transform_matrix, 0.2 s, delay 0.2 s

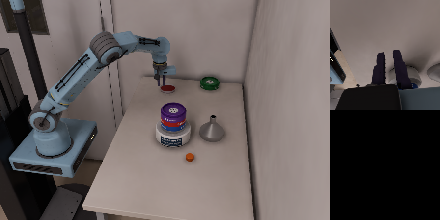R 489 351 134, 0 0 -100, 97 26 0, 14. Base. Camera 737 -932 890, -14 81 -58, 99 17 0
matrix: -0.257 0.966 -0.002 0.489 0.966 0.257 0.003 0.351 0.004 -0.001 -1.000 0.134; gripper: 0.014
base: 0.000 0.000 0.000

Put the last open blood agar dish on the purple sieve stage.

matrix: -0.258 0.966 -0.001 0.470 0.966 0.258 0.003 0.440 0.004 0.000 -1.000 0.089
